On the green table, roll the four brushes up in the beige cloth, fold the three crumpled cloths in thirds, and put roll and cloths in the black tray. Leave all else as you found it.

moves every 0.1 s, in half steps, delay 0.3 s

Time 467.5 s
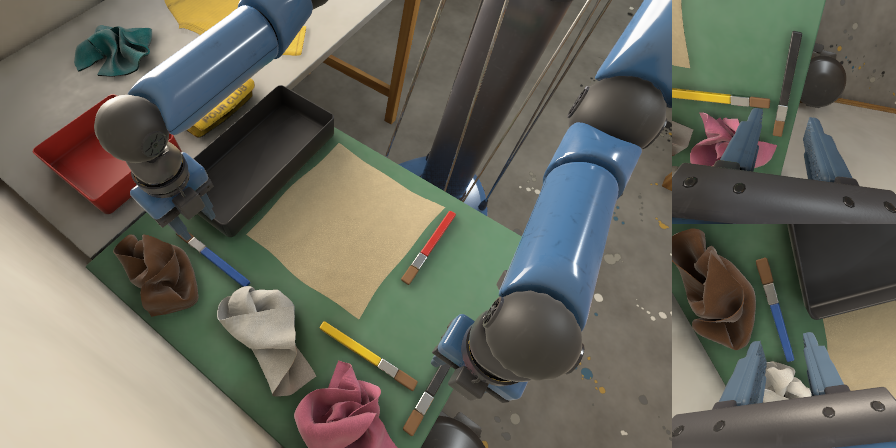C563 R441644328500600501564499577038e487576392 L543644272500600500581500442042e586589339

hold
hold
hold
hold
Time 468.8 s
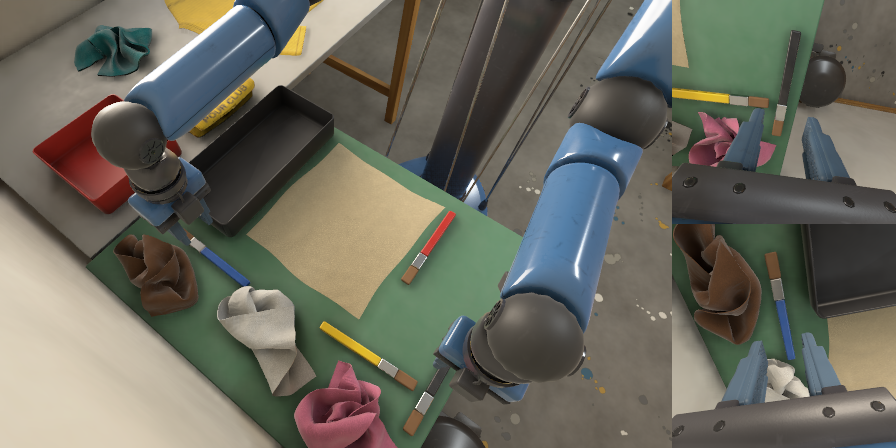C563 R441645326500600500559500580038e486573390 L543644272500600500581500442042e586589339

R499552498e499540498 L500552500e500542500
R500548500e499540498 L500546500e500542500
R500540500e500542500 L500542500e500542500
R500538500e501544502 L501538502e500542500
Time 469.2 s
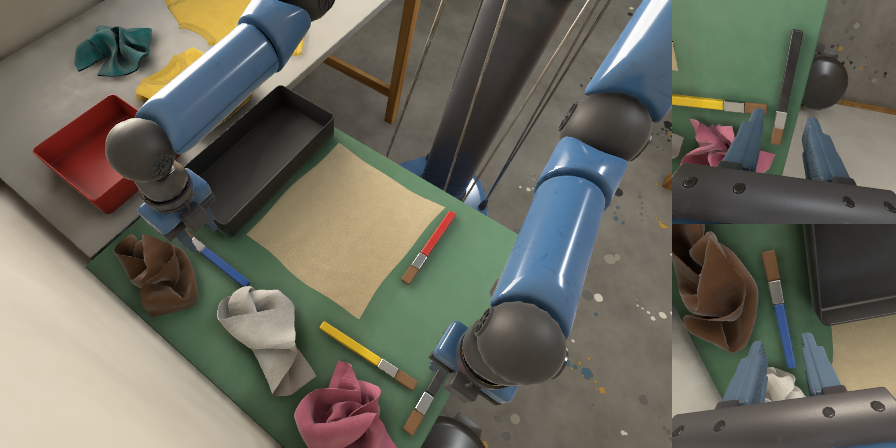C563 R441653326500600500559500580038e486580390 L543653272500600500581500442042e586595339

R503530501e502546504 L501528502e500542500
Re502528504 L500512500e500526500
hold
hold
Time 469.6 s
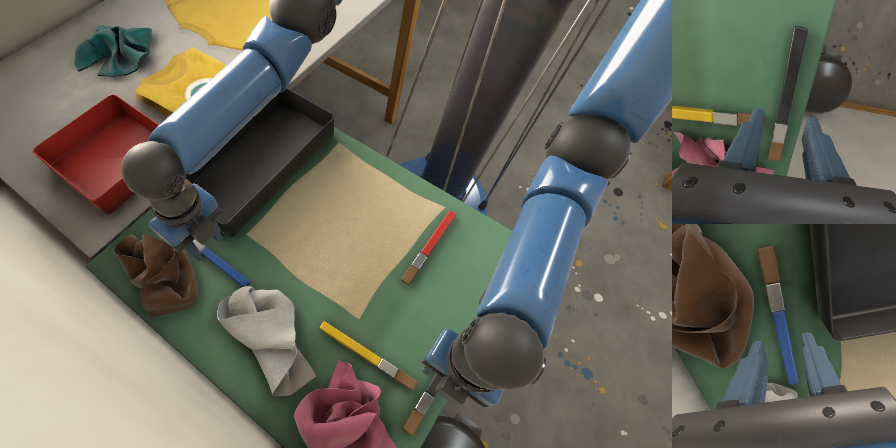C563 R441662326500600500559500580038e486589390 L543662272500600500581500442042e586604339

hold
hold
R498514501 L503514501500498500497
R497528499500500500497 L503530501500498500496
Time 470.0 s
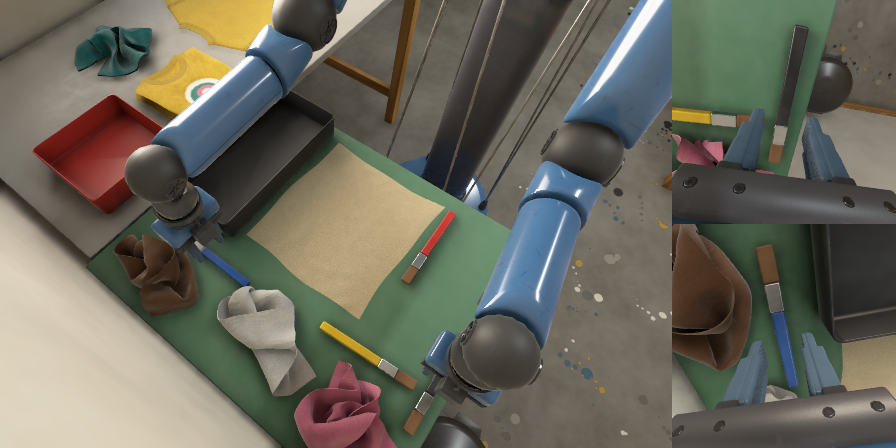C563 R441663326500600501559500580038e486593390 L543663272500600500581500442042e586607339

R497536499 L503540501
R498540501 L504542498
R498536501497498499500 L504536500
R499526498 L503528501
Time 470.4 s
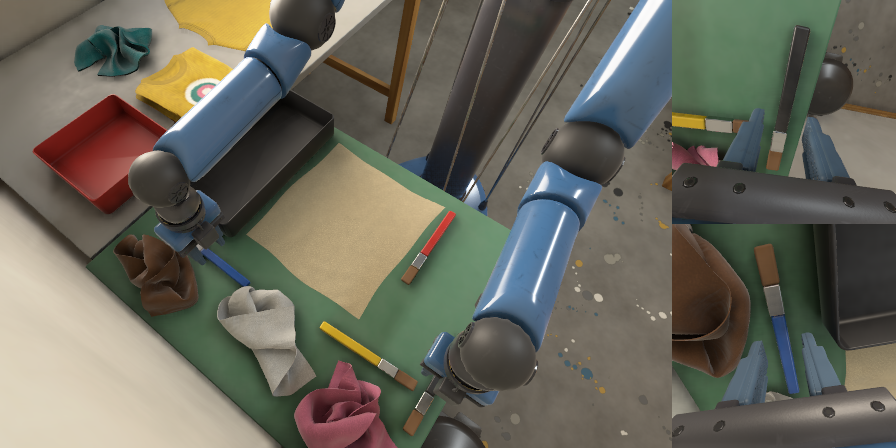C563 R440668326500600501559499580038e485590389 L544668272500600500582500442042e586608339

R500514500
L500504500
hold
L500500500499500498497
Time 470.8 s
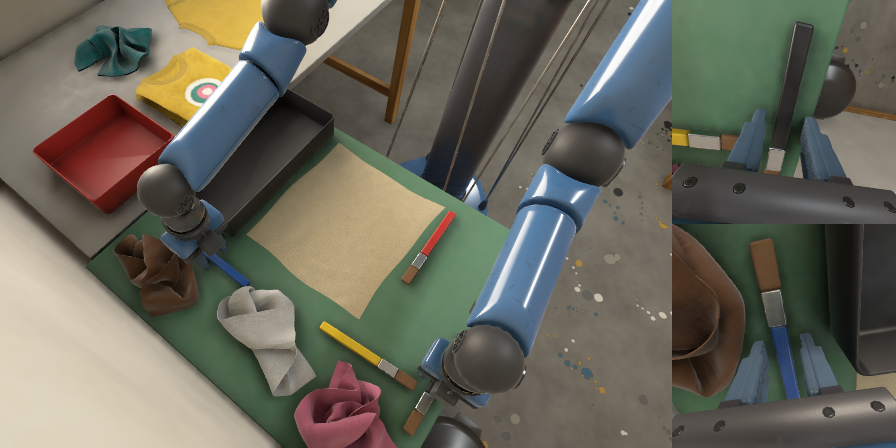C563 R440674326500600500559500581035e483587387 L544675272500600500582500442038e586608339

L500498500
hold
hold
hold
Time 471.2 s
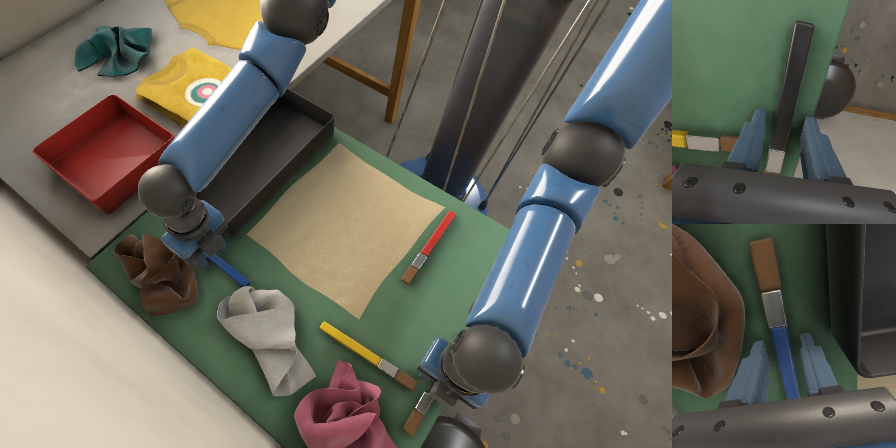C563 R440674326500600500559500581035e483587387 L544675271501600500582499442038e586607339

hold
R500500500500500500496 L501500502500500500496
hold
L500500500500500500496
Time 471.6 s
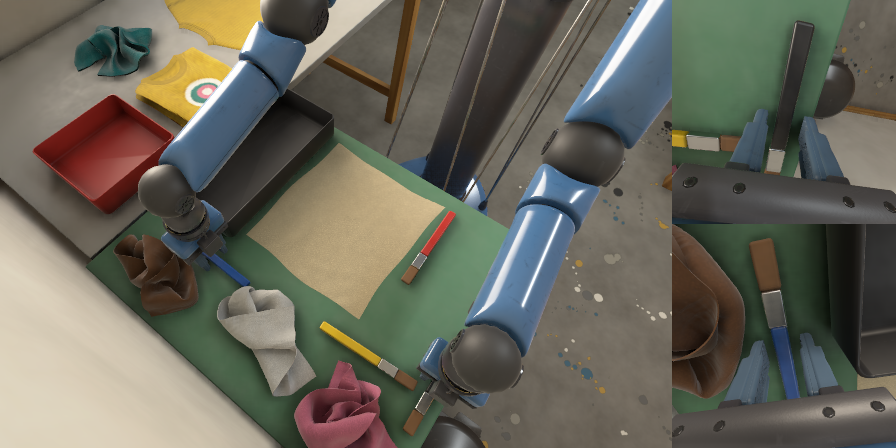C563 R440674326500600500559500581035e483587387 L544675271501600500582499442035e586607339

R501500502500500500496
L500498500500500500496
R500498500500500500496
R500498500 L500500500500500500496
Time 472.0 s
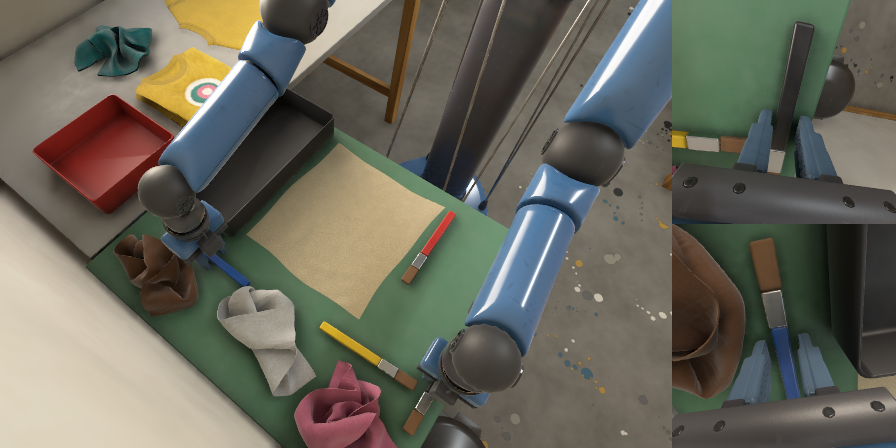C563 R440674326500600499559500581027e483587387 L544675272501600500582499442027e586607339

R500500500500500500496
L500498500500500500496
R500498500500500500496
L501500502498500501496
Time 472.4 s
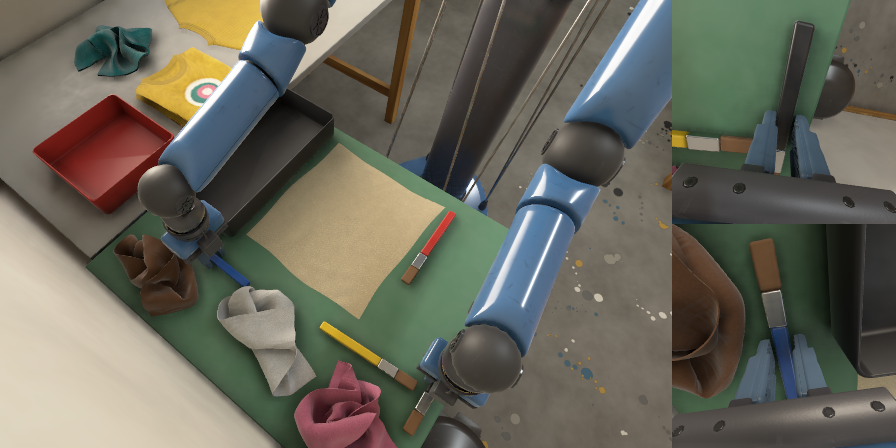C563 R440674326500600500559500581019e483587387 L544675272501600500582499442019e586607339

R501500502500500500496
hold
hold
hold
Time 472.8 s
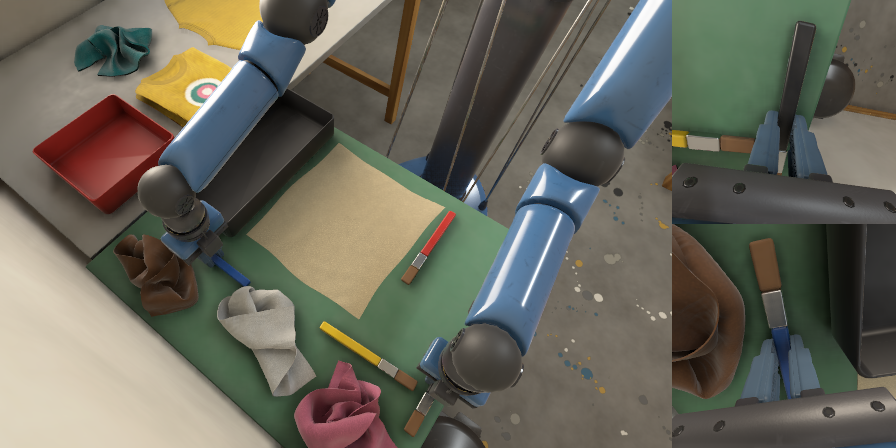C563 R440674326500600500559500581016e483587387 L544675272501600499582499442016e586608339

hold
R500480500 L503484501
R500460500 L505468504
R501452502 L507462508
R503454501 L507464512
R504460500 L504472520502504499500
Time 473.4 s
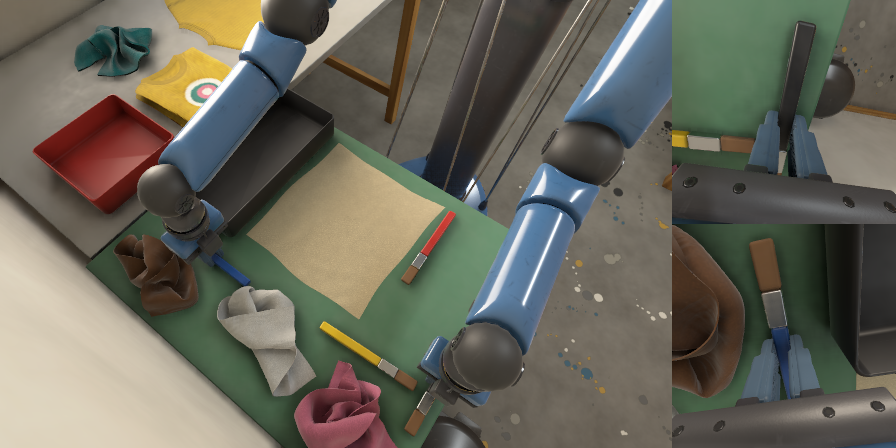C563 R440672326500600500559500581015e485590389 L545672272500600499582499442015e587608340

R506468499 L501482531503512501500
R511472496 L494488544503520501500
R517474498 L486490558500526500500
R521478497501502502500 L482490567500532500500
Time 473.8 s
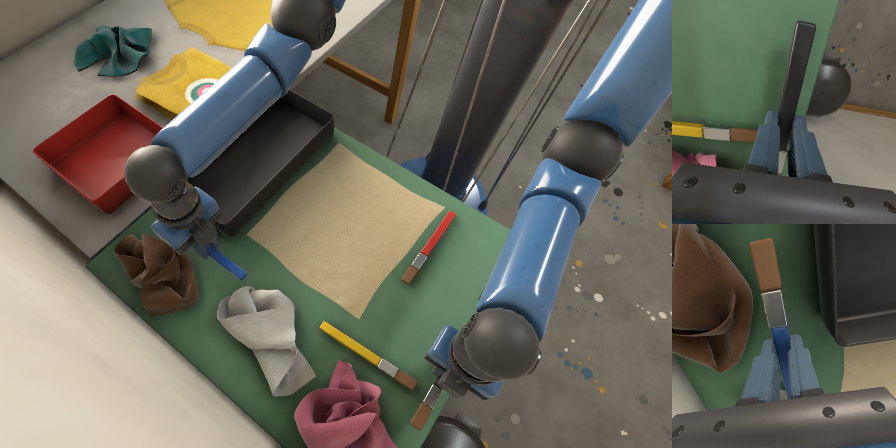C563 R441662326500600499559500581015e487593391 L546666275500600500580499440015e588611344

R523482497 L480492572502536499500
R524486498 L479494571502538499500
R524490498 L480498568501536502500
R522494499 L480500563501532502500
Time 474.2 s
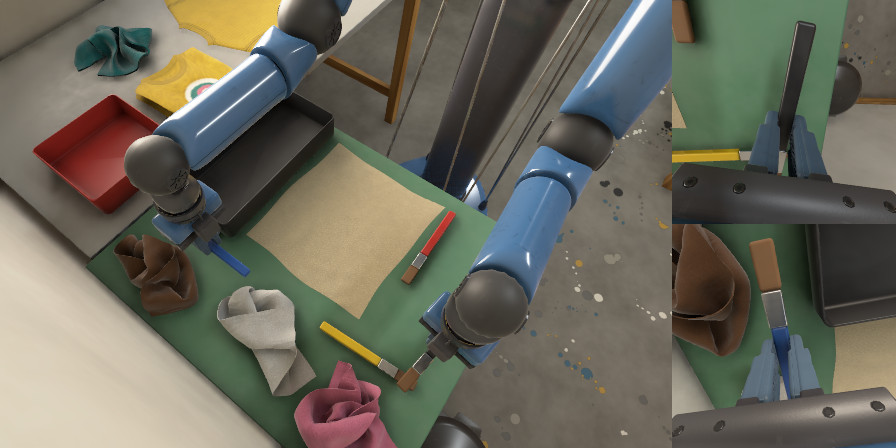C563 R444658325500600500559500581015e489595391 L543664286500600500568500427015e590614351

R523498501 L480500559502532499500
R524500503 L478500560500532500500
R525500504 L477500563500532500500
R526498506 L478500564500534500500
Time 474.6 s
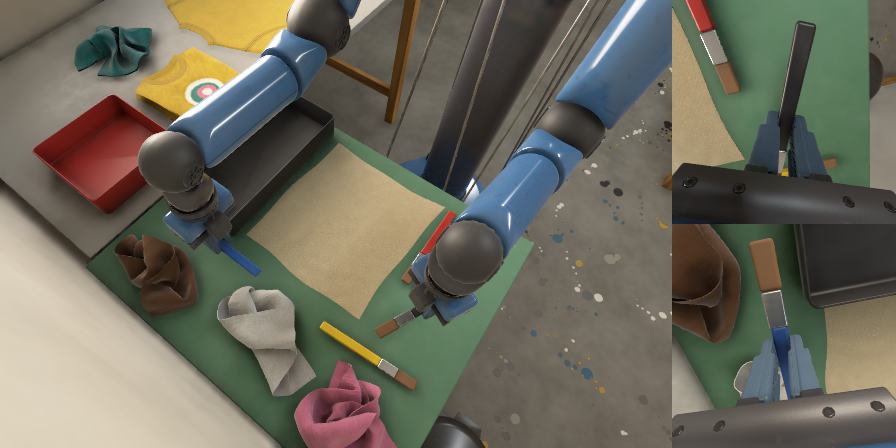C563 R449655325499600500559500580015e492597392 L539663301500600500546500411015e592617360

R528500510 L476500565502536499500
R528500510 L476502565503536501500
R531500511502502499500 L475502566501536502500
R531500511 L475502566500536500500
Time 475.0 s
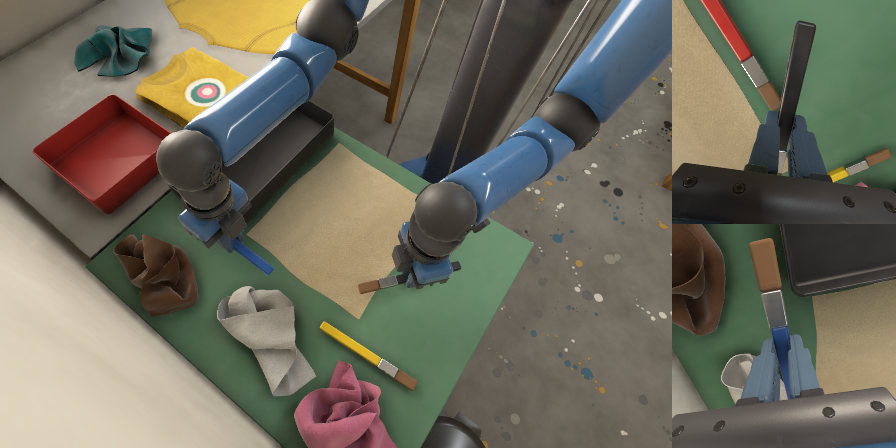C563 R455655325499600500559500580015e495601394 L534663315500600500522500402015e593619366

R531500511 L474502562500536500500
R529498512 L474504562500534500500
R529500512 L476504561501532502500
R529500512 L476504556501530502500
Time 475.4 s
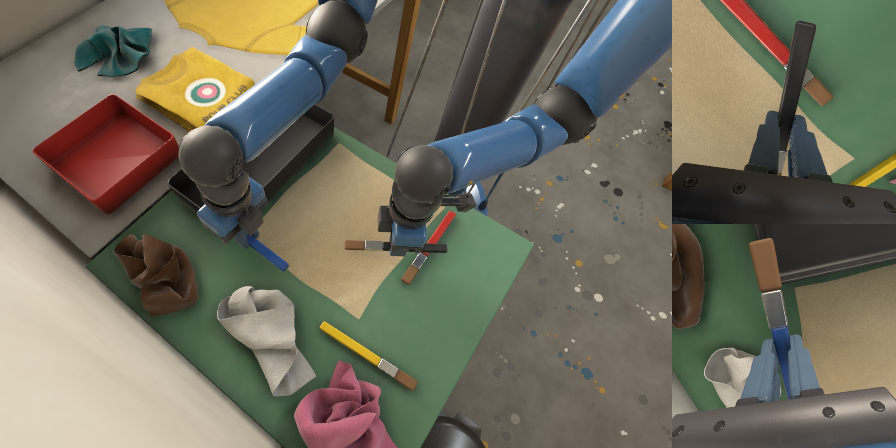C563 R461655328500600501560500580015e499604397 L528663330501600500494500400015e594620371

R529500512 L478504551502530499500
R526498511 L480504547502528499500
R526500511 L481504545500524500500
R524500507 L483504539500522500500
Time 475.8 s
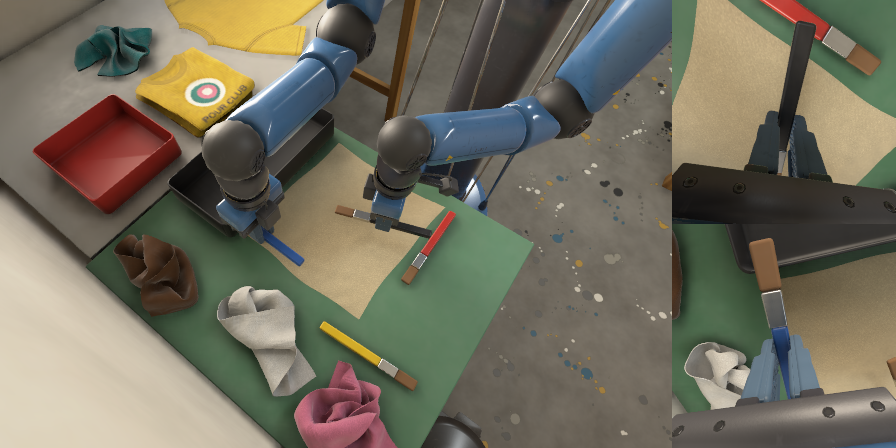C563 R468655330500600501560500580015e503608401 L523665343500600500469500405015e594621374

R523500508 L486504533501520502500
R519500506 L489506526501514502500
R516500505 L491508521500510500500
R515500503 L492510514500508500500
